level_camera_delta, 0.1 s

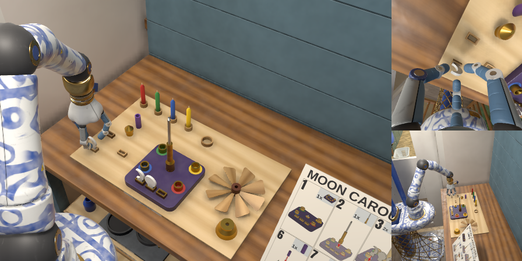R -273 858 789, 0 100 0, 82 0 -58, 34, tips 0 -25 147, 22 12 146, -22 12 147. Camera 921, 2 72 69, 100 -3 0

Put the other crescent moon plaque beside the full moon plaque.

R500508500500500500501i500500500m501499500
